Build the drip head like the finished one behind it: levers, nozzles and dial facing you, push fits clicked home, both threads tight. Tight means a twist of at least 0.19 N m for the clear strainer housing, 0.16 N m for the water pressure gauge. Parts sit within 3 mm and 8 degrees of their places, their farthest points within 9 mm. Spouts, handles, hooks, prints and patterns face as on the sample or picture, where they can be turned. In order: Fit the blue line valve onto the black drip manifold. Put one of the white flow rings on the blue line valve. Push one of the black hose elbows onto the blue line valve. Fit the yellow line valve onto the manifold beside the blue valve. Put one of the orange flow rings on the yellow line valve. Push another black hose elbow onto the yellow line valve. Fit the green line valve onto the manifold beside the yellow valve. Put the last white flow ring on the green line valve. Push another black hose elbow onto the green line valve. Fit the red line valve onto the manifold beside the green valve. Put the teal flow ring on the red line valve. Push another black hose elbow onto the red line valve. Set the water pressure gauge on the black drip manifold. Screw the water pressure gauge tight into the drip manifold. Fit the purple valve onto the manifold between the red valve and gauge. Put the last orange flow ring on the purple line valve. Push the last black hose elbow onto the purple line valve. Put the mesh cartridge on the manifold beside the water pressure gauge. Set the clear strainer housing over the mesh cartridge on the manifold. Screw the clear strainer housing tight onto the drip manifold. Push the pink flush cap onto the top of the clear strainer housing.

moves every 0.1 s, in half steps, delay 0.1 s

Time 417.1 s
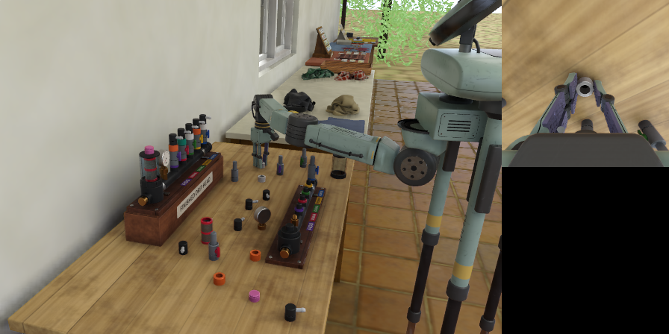C522 R515661670499600500575500566027e543601583

R500488500
R502474499500498500500
R506450492500494500500
R511432482500488500500
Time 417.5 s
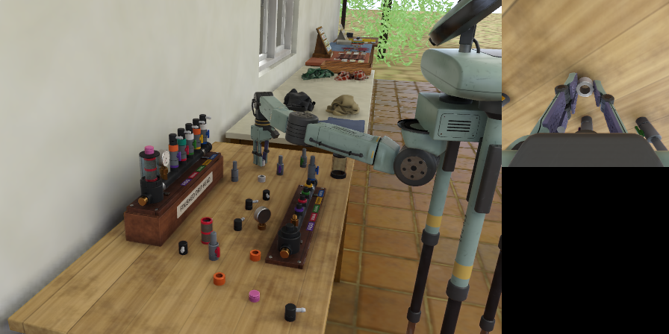C522 R516657670499600500575501566026e543599583

R522420463500484500500
R533422445499484498500
R541432432499484498500
R545442426499484498500
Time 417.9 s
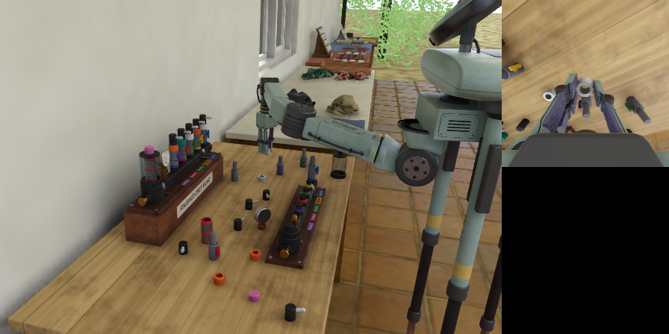C522 R521641661499600501567500574026e539591574

R550452421499484498500
R552458416499482498500
R554460413499482498500
R554464413497482497500
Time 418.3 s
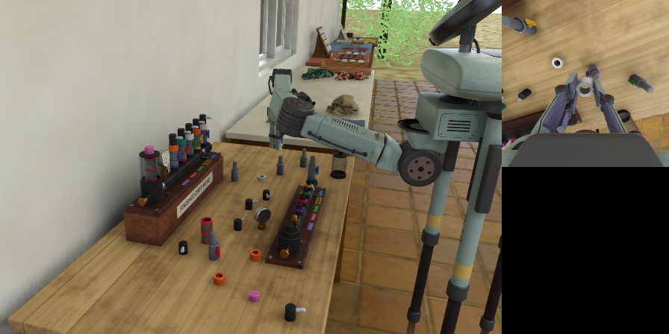C522 R532630642498600501556500583026e533581551

R554466413497482497500
R554466413499482496500e503468419
R554468413499484498500
R555468412499484498500
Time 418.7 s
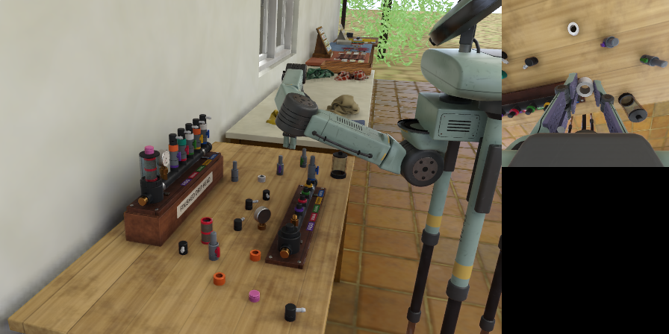C522 R542624626499600501547500589026e533577539

R554472415497484499500
R553478417497484499500
R545490426499486498500
R534500445499488496500
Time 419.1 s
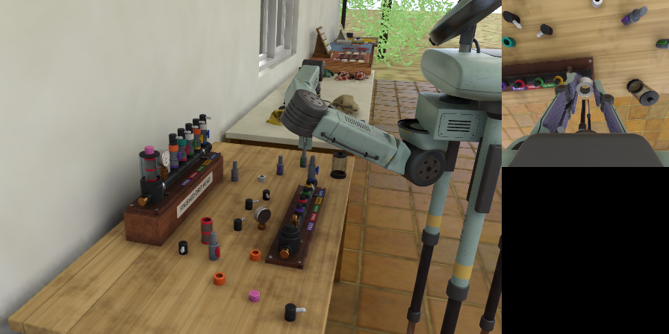C522 R554619607498600501535500594026e536571519

R521508468
R509508489
R501506497
hold
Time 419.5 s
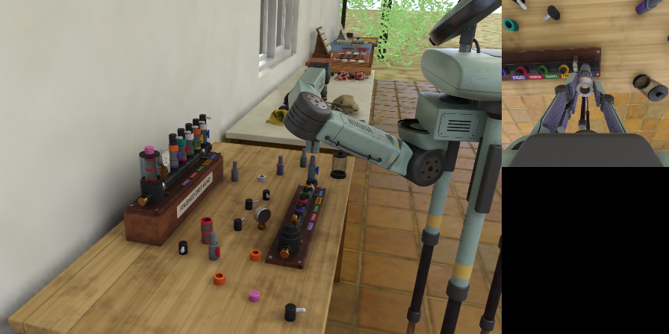C522 R557620602500600500532500595026e537571515

hold
hold
R498508501
R499516503
R501522502
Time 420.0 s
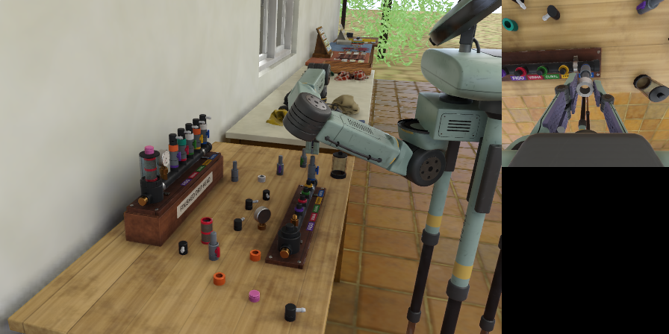C522 R556621602500600500533500595026e537572515

R500526500
R499534498
R500540500
R500534500
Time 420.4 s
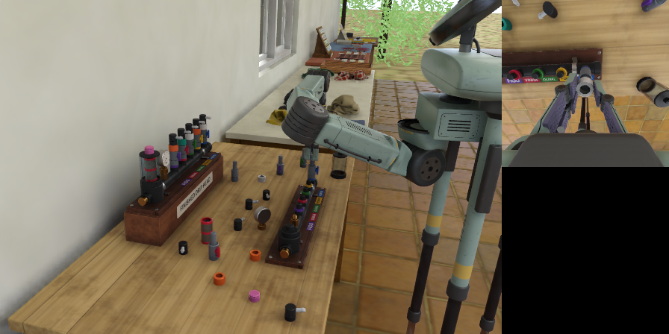C522 R556627602500600500533500595026e536574515

R500524500500500500511
hold
R500504500
hold
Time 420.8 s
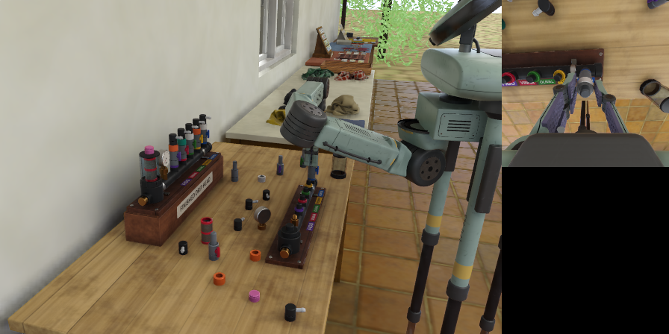C522 R556632602500600500533500595037e535576515

hold
hold
R500486500
R500472500500498500500
R494452496500494500500
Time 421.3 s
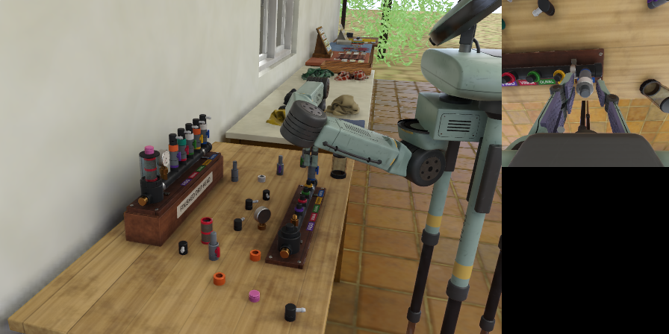C522 R556630602500600500533500595037e535575515

R482442491500488500504
R457456478500482500500
R432480466500478500500e515494457
R414510455500474500500
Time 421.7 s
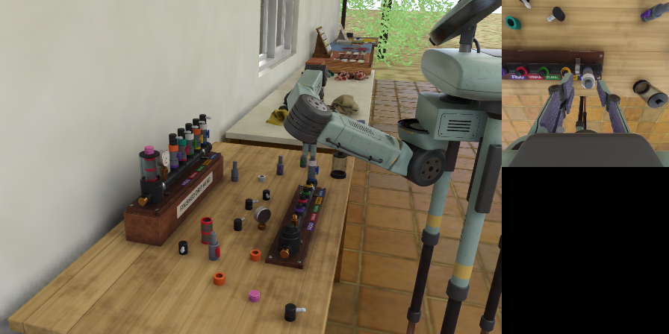C522 R550620599500600500523500597041e538572509

R408530450500470500500
R407542453500470500500
R409546452498470501500
R410548451499470503500
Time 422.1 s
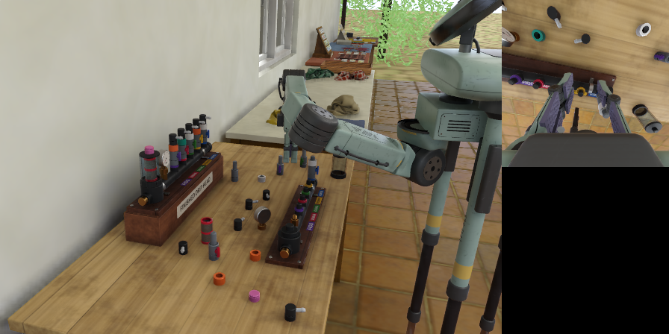C522 R531627590501600500502500600041e539578499

R409550452501468502500
R409552454501470502500
R412554455499470503500
R428550460499474503500
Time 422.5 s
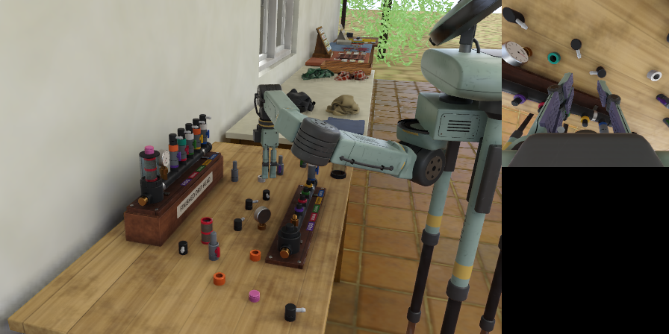C522 R515636581501600500483500599041e540582495

R449540473501482502500
R470526485501490502500
R485514494
hold
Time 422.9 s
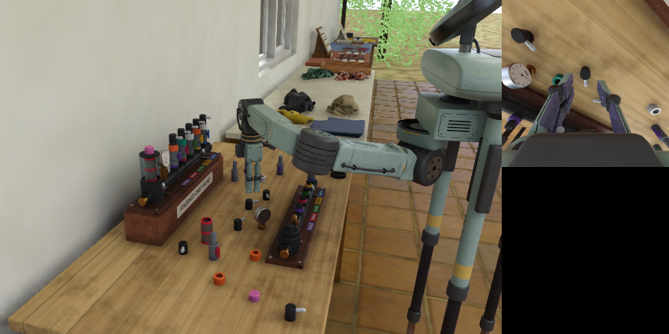C522 R502645575500600500469500595041e540587492

R501502502500500500500
hold
hold
R500508500500498500500
R500520500500496500500
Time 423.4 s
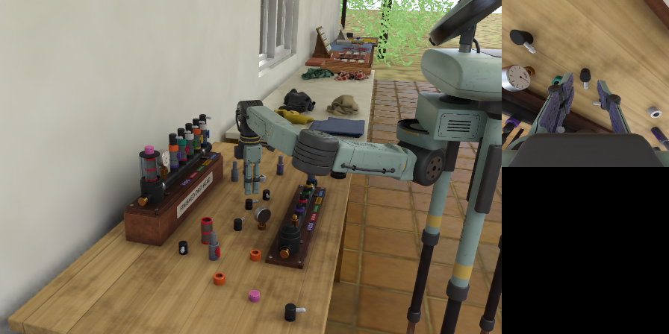C522 R502645575500600500469500595041e540587492

R501540502500492500500
R501556502500492500500
R502558499
R502548499500498500469
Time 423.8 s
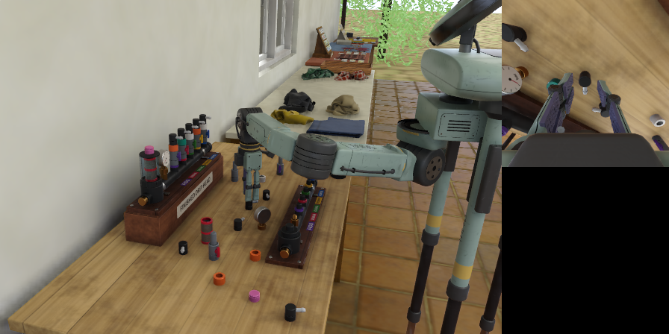C522 R502654575500600500464500593041e539592492

R500530500
R498516501
R500506500
hold
